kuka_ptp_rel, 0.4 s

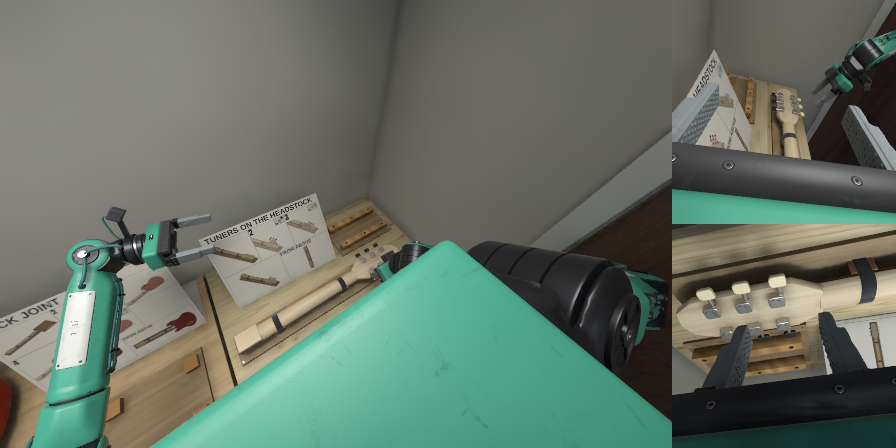R joints -39 55 -4 134 20 -62 45, 320 -370 1012, 40 -1 -92, 3 100 0, 60. L joints 30 20 -24 93 -73 78 -57, 568 33 1255, -15 -98 -14, -98 13 14, 110. Torso joints 918. Base. Camera 116 -44 1703, 52 -35 -78, -56 -83 0

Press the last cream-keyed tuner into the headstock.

END
